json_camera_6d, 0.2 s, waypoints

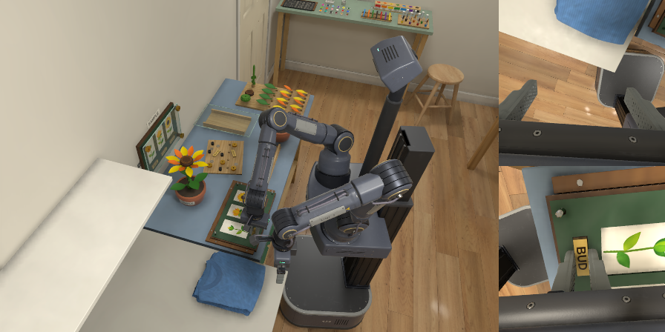R 20 276 1546, -2 69 72, -95 -23 20, 15. L 97 317 1200, -2 69 72, 4 -72 69, 110. Base. Camera 1335, 2 -69 -72
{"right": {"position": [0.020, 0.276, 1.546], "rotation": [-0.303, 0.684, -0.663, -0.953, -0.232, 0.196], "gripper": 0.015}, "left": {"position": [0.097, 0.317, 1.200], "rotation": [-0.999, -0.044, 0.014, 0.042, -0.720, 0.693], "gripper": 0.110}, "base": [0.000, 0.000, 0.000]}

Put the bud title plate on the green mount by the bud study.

{"right": {"position": [0.020, 0.276, 1.546], "rotation": [-0.303, 0.685, -0.662, -0.953, -0.232, 0.195], "gripper": 0.030}, "left": {"position": [0.097, 0.317, 1.200], "rotation": [-0.999, -0.045, 0.013, 0.042, -0.719, 0.693], "gripper": 0.110}, "base": [0.000, 0.000, 0.000]}
